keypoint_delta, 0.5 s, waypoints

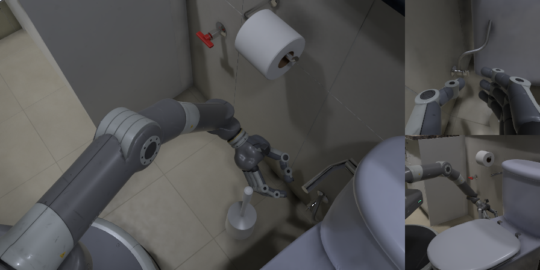R 202 1039 364, 67 48 -56, -67 7 -74, 32, tips 0 -29 176, 30 26 178, 0 26 178, -30 26 178. Camera 1297, -3 89 45, 100 3 0

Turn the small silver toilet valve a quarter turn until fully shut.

R500531499498499497504499504t500500500i500500500m500500500r500500500
